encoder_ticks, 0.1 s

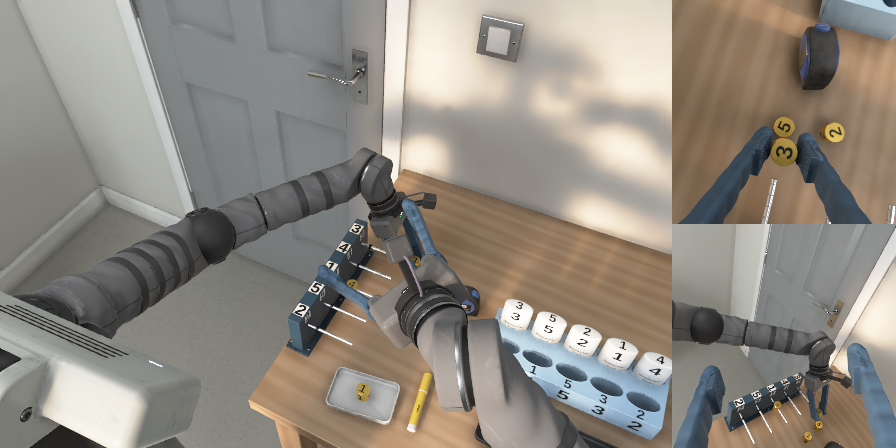R joints 69 38 -43 136 -128 70 -17, 433 38 1243, 38 87 -32, 89 -24 39, 124. L joints 62 22 -53 51 -131 89 -78, 718 168 833, 16 -41 -90, -93 -36 0, 24. Camera 70 -293 1822, 46 50 -74, 71 -70 -3
2831,2480,1554,3592,587,2847,1855,124,2754,2300,1440,2623,553,3059,1164,24

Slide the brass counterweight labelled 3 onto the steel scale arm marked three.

2830,2480,1554,3592,588,2847,1855,124,2752,2312,1441,2628,558,3060,1157,0
